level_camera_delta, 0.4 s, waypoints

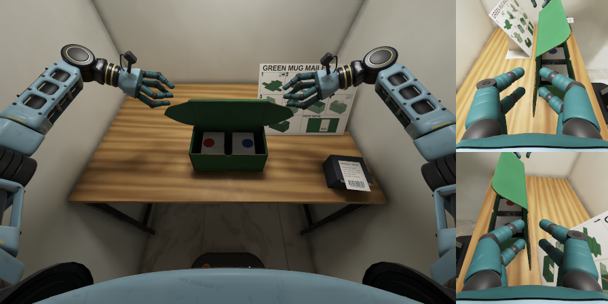R 199 334 465, -85 50 15, 10 -13 99, 21, tips 18 -19 131, 19 19 131, -19 19 131, -19 -19 131. L -196 332 468, 86 50 12, 7 13 -99, 22, tips 19 19 131, 19 -19 131, -19 -19 131, -19 19 131. Base. Head 0 54. Camera 1385, 0 81 58, 100 0 0

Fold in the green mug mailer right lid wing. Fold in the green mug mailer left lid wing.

R492545506488503498499t500500500i500500500m500500500r500500500 L507545505488497503501i500500500m500500500r500500500 B500500500 E501500
